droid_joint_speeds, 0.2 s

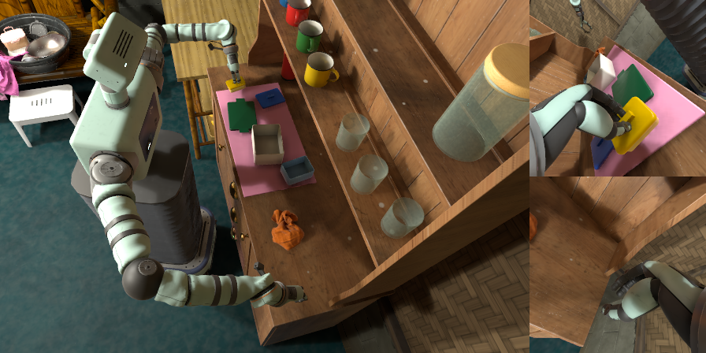R joints 83 81 -98 79 114 -36 11, 572 -436 143, 0 0 -100, 99 17 0, 25, tips 13 21 104, 18 58 105, 3 58 105. L joints -23 64 27 102 134 -92 -51, 294 479 91, 14 -2 -99, -39 92 -7, 7, tips 14 -30 105, 18 -50 105, 3 -49 105. Torso joints 318. Base. Camera 436 -675 1234, 2 51 -86, 99 8 7

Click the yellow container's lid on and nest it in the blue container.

[0.00, -0.02, 0.00, -0.03, 0.01, -0.01, -0.01, 0.69, 0.000, 0.000, 0.000, 0.000, 0.000, 0.000, 0.000, 0.000, 0.000, -0.16, -0.25, 0.55, 0.25, 0.23, 0.06, -0.27, 1.00, 0.000, 0.000, 0.000, 0.000, 0.000, 0.000, 0.000, 0.000, 0.000, 0.000, 0.000, 0.000, 0.00]
